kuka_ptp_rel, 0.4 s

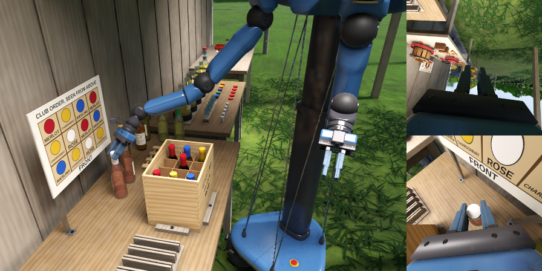R joints 24 38 40 28 -40 138, 744 -433 228, 70 3 -71, 3 -100 0, 30. L joints 26 -11 142 0 -79 0, 443 391 433, 71 34 -62, -43 90 -1, 20. Torso joints 812. Base. Camera 1138 699 922, -55 -69 -47, -77 63 -2

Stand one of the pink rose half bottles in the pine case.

R: PTP_REL {A1 -0.43, A2 -6.35, A3 23.48, A4 -5.22, A5 -16.20, A6 7.14}
R: GRIP(16.8)
L: PTP_REL {A1 0.60, A2 -0.21, A3 0.15, A4 0.55, A5 0.11, A6 -0.38}
